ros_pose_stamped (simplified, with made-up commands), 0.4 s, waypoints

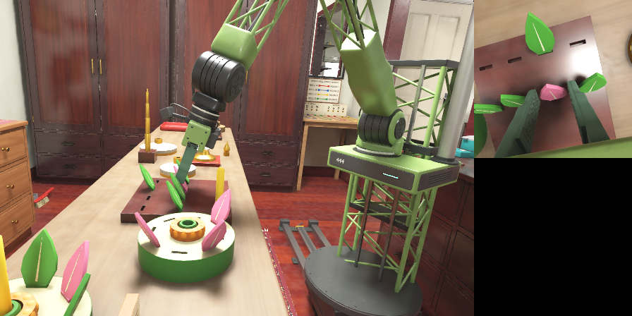R 900 33 849, 28 -16 -95, -49 -87 0, 41. Base. Camera 1169 643 1077, -55 -79 -25, -83 56 7
pose: {position: {x: 0.8998, y: 0.0327, z: 0.8492}, orientation: {x: 0.954, y: -0.251, z: 0.156, w: 0.042}}
gripper: {position: 0.0406}
base: {forward: 0.0000, left: 0.0000, turn_left: 0.000}

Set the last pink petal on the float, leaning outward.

pose: {position: {x: 0.9019, y: 0.0318, z: 0.8428}, orientation: {x: 0.954, y: -0.252, z: 0.159, w: 0.041}}
base: {forward: 0.0000, left: -0.0001, turn_left: 0.000}
